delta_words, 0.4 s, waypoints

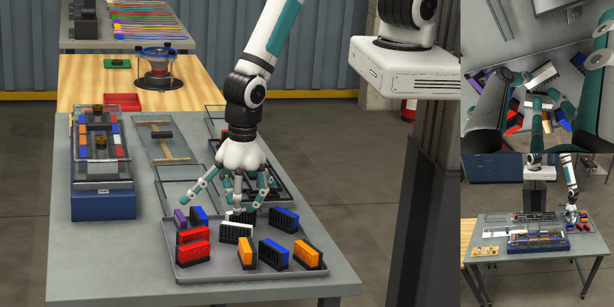R 49 668 1503, 0 100 0, 53 0 -85, 38, tips 0 -27 147, 113 -37 129, 16 22 146, -16 22 146, -112 -37 130. Base. Camera 1583, 2 35 94, 100 -5 0

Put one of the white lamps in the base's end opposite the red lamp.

R right 1 down 23 tipaway 0 close 19t500508500i499500501m493491500r507491500l498499498 B500500500
